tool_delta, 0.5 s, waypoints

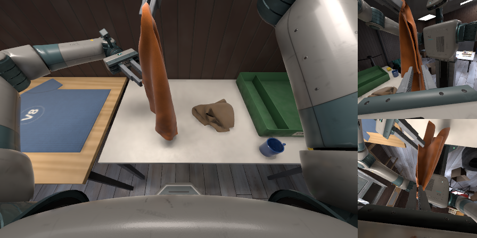R -76 90 370, -27 57 -77, 96 21 -18, 6. L -133 284 381, 70 13 -70, -71 0 -70, 29. Base. Head 0 54. Camera 640, 0 82 58, 100 0 0

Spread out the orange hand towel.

R500500500500500500499 L500500500500499501471 B500500500
